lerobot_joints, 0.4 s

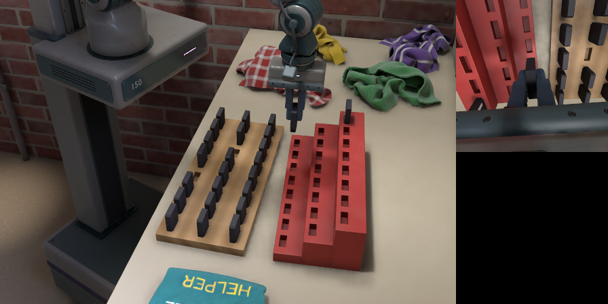R joints 4 36 9 108 -9 37 -103, 550 23 166, -1 0 -100, -91 -41 1, 11. Torso joints 574. Base. Camera 1021 -840 821, -48 63 -61, 81 59 -3
{"j1.pos": 4.5, "j2.pos": 36.4, "j3.pos": 9.3, "j4.pos": 107.7, "j5.pos": -9.5, "j6.pos": 37.0, "j7.pos": -103.3, "grip.pos": 10, "t1.pos": 574.1, "forward.pos": 0.0, "left.pos": 0.0, "turn_left.pos": 0.0}

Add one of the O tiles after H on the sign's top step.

{"j1.pos": -2.1, "j2.pos": 43.6, "j3.pos": 10.3, "j4.pos": 90.7, "j5.pos": -9.6, "j6.pos": 46.3, "j7.pos": -98.7, "grip.pos": 0, "t1.pos": 574.1, "forward.pos": 0.0, "left.pos": 0.0, "turn_left.pos": 0.0}
